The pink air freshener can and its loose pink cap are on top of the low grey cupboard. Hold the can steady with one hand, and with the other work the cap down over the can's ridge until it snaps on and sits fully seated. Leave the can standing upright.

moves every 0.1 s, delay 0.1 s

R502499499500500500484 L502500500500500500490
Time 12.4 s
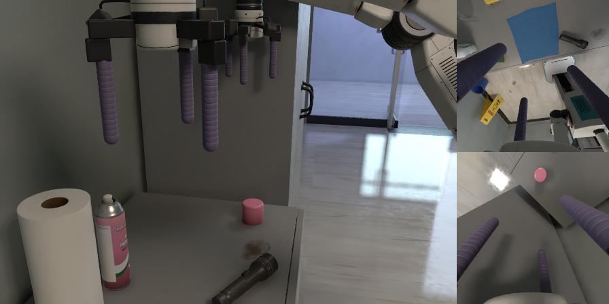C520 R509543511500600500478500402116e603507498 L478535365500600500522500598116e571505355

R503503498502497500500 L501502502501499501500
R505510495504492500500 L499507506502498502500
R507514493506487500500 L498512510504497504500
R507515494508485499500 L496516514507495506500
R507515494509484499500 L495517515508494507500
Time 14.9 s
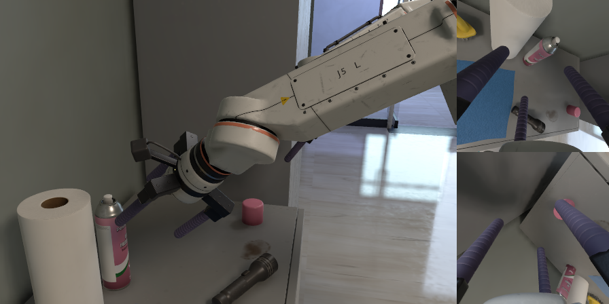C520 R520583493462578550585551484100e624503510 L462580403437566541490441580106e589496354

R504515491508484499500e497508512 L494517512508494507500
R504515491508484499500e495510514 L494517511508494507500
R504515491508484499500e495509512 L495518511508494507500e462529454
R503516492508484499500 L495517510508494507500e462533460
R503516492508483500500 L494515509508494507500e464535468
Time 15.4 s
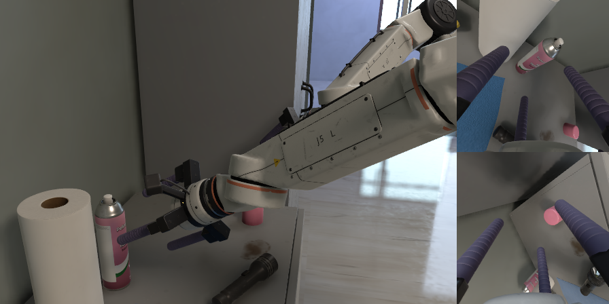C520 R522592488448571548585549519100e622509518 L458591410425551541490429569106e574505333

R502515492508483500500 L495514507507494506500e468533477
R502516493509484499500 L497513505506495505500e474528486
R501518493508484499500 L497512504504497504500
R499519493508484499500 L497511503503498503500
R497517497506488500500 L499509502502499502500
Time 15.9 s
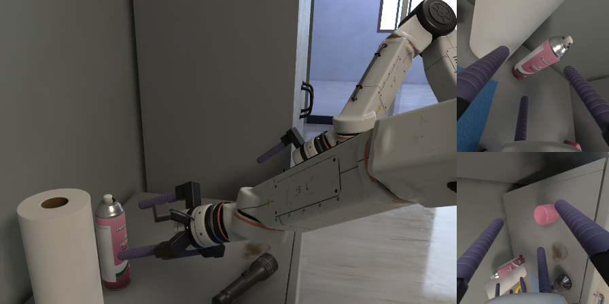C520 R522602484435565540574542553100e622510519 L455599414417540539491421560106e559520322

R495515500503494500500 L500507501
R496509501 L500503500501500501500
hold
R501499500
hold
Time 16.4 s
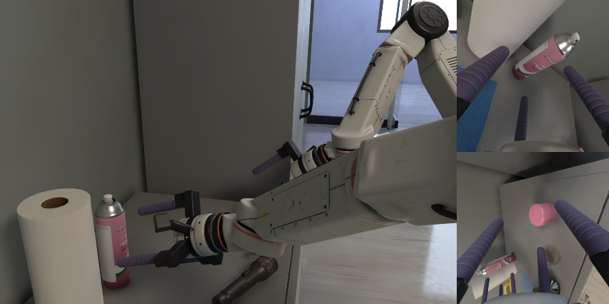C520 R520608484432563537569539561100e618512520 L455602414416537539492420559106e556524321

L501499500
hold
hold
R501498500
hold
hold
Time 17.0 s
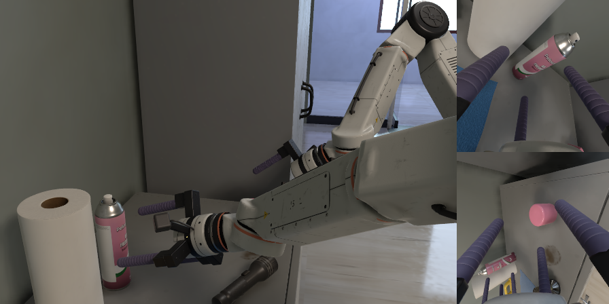C520 R520608484432563537570539561100e618512520 L455602414416537539492420559106e556524321

R500500500 L499500501
R495505503 L491504505
R489511507 L480508510
R482517511 L469514515
R478521513 L463517519
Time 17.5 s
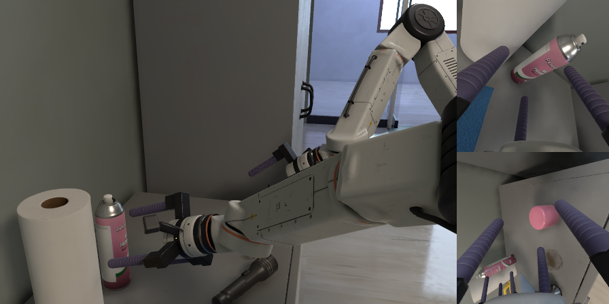C520 R516611486432563537570539560100e615513520 L448605417416538539491420559106e552526325

R479520512 L465516518
R484516509 L470513515
R490510506 L480508510
R495505503500499501462 L489504506500500501460
R497502501 L494501502500500501460
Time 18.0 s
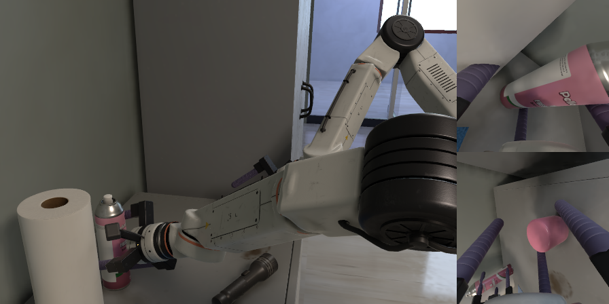C520 R506621491432563537570539561100e606520522 L431613425416538539491420559106e542537337

R499501501500500500500 L497499501500500500460
R499500500
L501500500500500500460
L501499499500500500490
L501499499500500500490
R501499500500500500496 L501499499500500500490
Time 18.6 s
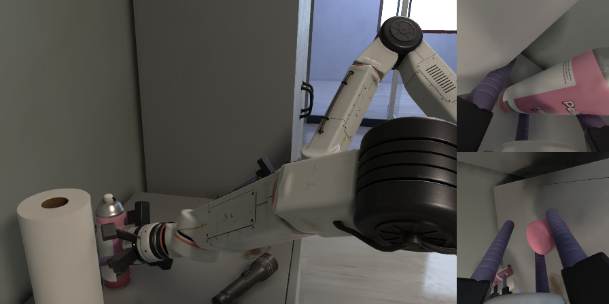C520 R505621492432563537569539561065e605521522 L430613426416538539491420559080e541538339

hold
hold
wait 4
L502498499
hold
hold
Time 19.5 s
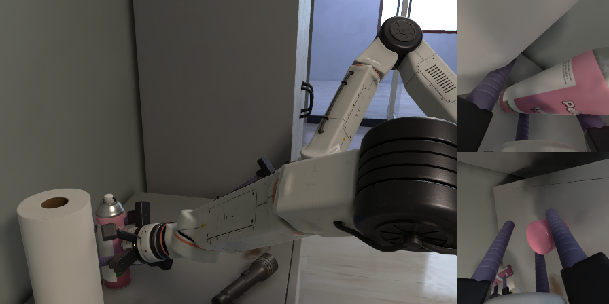C520 R505621492432563537569539561065e605521522 L430613426416538539491420559080e541538339

hold
R499488497e502494495
R495475493
R489463489500499500500
R484456485500497500500 L501498499
R482454482500494500500
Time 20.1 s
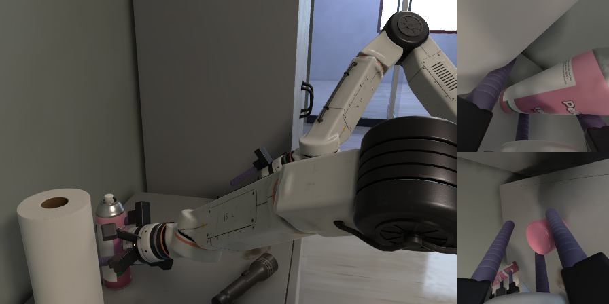C520 R501609488432563536569539562065e609516519 L430613426416538539491420559080e541538339

R480455480500491500500
R479455479500490501500
R478456478500490501500e500496494
R477457477500489501500e496497493
R476459475500489500500
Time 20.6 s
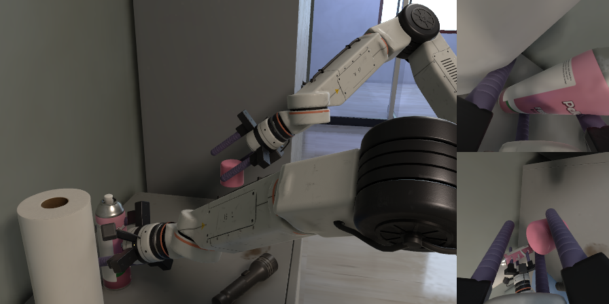C520 R491587478427563526559539571065e611513517 L430613426416538539491420559080e541538339

R473464473500490500500
R469469470499490501500
R466477466499489501500
R464485465500489501500
R463492464500490501500
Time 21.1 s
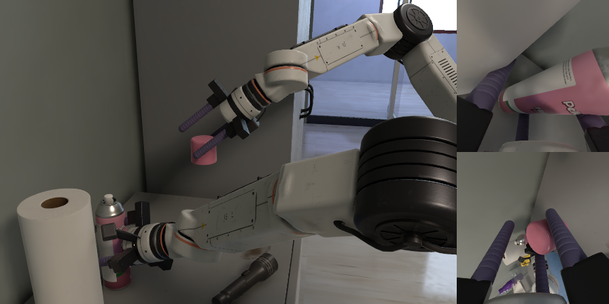C520 R474569462424564510543539581065e603514511 L430613426416538539491420559080e541538339

R463497463500490501500
R462500463500489501500
R462501463499489502500
R463501464499490502500
R464501464500490501500
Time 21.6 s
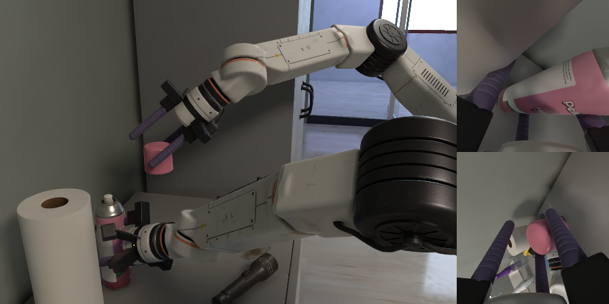C520 R452567441423564495526539588065e584523499 L430613426416538539491420559080e541538339

R468501468500492501500
R473500473500494501500
R480499481
R488500488
R495500494
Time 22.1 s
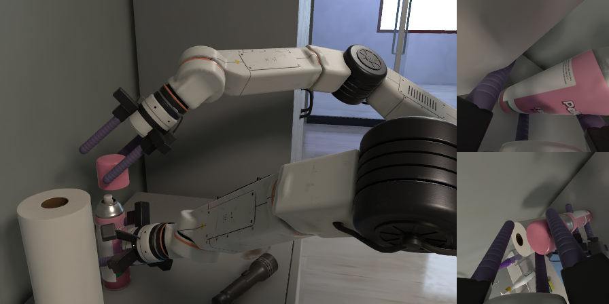C520 R435568425424564485514539591065e569535483 L430613426416538539491420559080e541538338

R500499499
hold
hold
hold
hold
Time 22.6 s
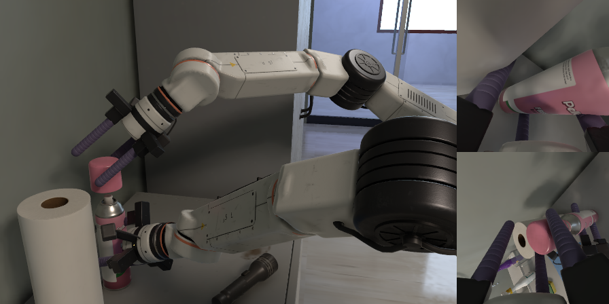C520 R433568423424563485514539591065e568537480 L430613426416538539491420559080e541537338

R503499501
R503499502
R503498502
hold
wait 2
R501508500
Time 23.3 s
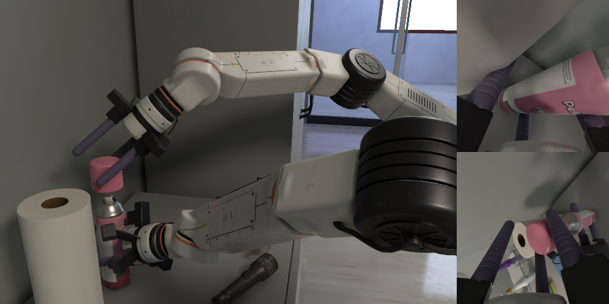C520 R433568424424563485514539591065e568536481 L430613426416538539491420559080e541538339

R500518500499500501490
R500521501
R502519501
R502514501
R502510501
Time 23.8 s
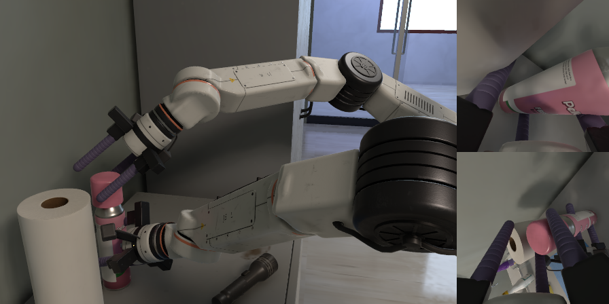C520 R433577423423562484514540591065e568539483 L430613426416538539491420559080e541537339

R502508501e498504497
R502509501
R502511500
R501515500
R501518500
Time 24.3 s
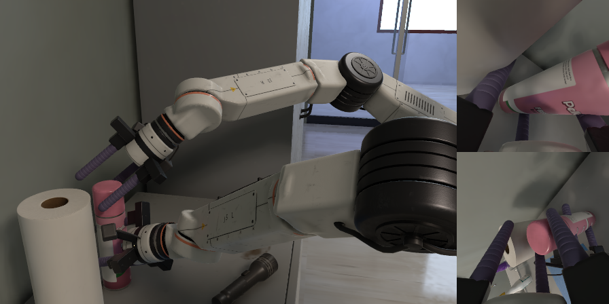C520 R433580424423561484513540591066e568539483 L430613426416538539491420559080e541538339

R501522500500500498500
R501523500
hold
hold
hold
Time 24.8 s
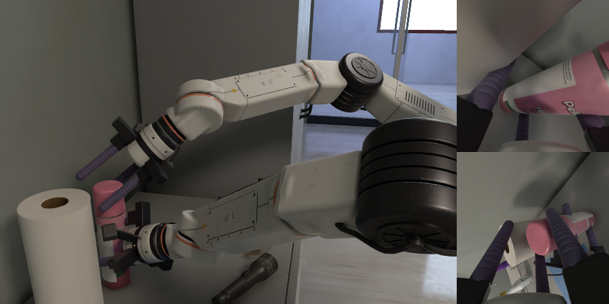C520 R433580423422561483512541590066e567540484 L430613426416537539492420559080e541538339

R501517500
R501512500
R501507500
R501503500
R501498500
R501495501
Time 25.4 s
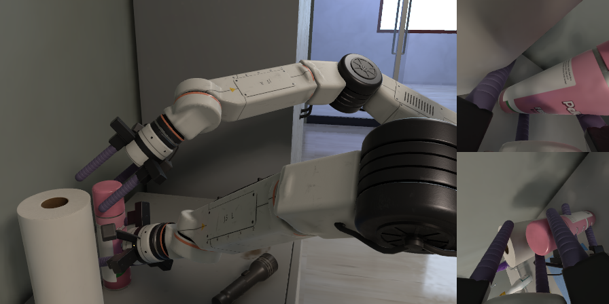C520 R433581423423562484513540591066e567540483 L430613426416538539492420559080e541538338

R502494501
hold
hold
hold
R502499501500500500520 L502501500500499501526
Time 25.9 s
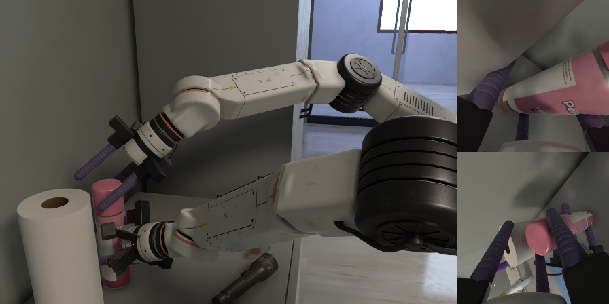C520 R433580423424563484514540591066e567539483 L430612426416538539491420559080e541537338

R502501501
hold
hold
L502499500500500500500
R503499500 L503499499
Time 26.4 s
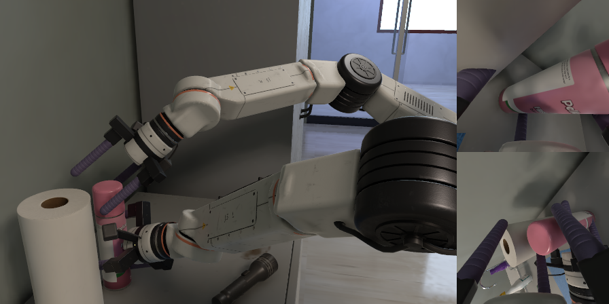C520 R433580424424563484513540591087e567539483 L430613426416537539491420559106e541538338

R509492502 L509495497
R517483504 L518491493
R526472506 L528486488
R532465507 L535483485
R534462507 L538482484
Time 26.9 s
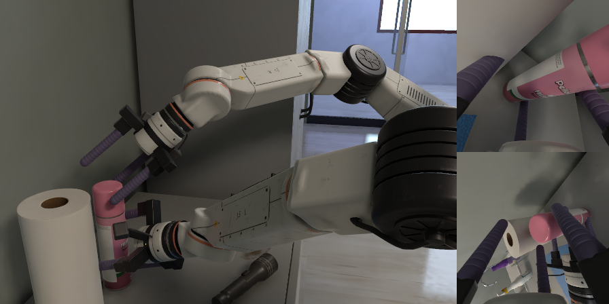C520 R439574425424562484514540591087e572533488 L438610422416537539491419559106e545533333

R532463507 L537484484
R527468506 L531486486
R523473505 L525488489e514491484
R517480504 L518492492
R511487502 L513495495
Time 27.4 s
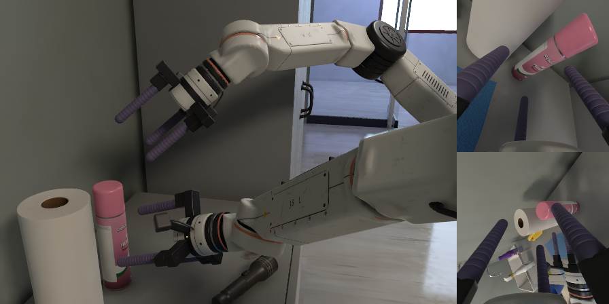C520 R455555428423562484514540591087e584522496 L456602414416537539491419559106e556524321

R505493501 L507497498
R502497501
hold
hold
hold
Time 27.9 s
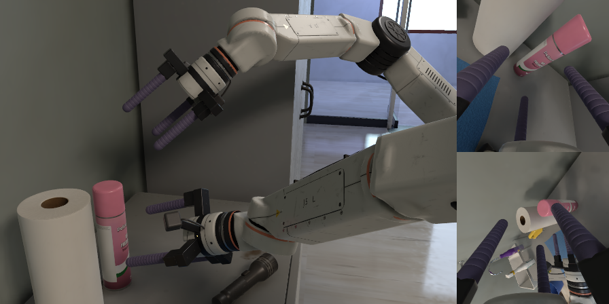C520 R457552429424563484514540591087e586520497 L459601412416537539491420559106e558522319

hold
L501498501
L501498502
hold
hold
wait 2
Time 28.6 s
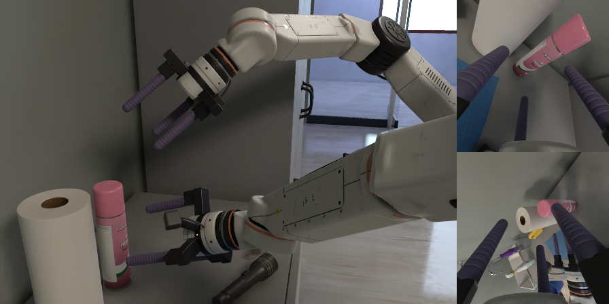C520 R458551429424563484514540591087e586520497 L459600413416537539491420559106e558522319

hold
hold
hold
hold
hold
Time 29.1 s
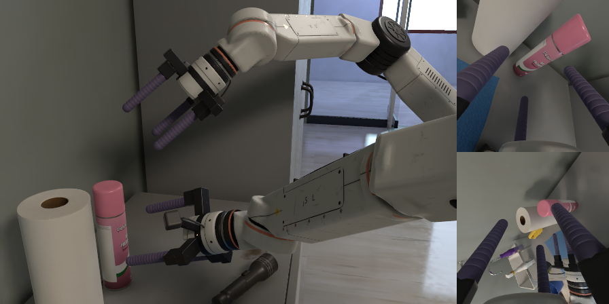C520 R458552429424563484514540591087e586520497 L459600413416537539491420559106e558522319

done
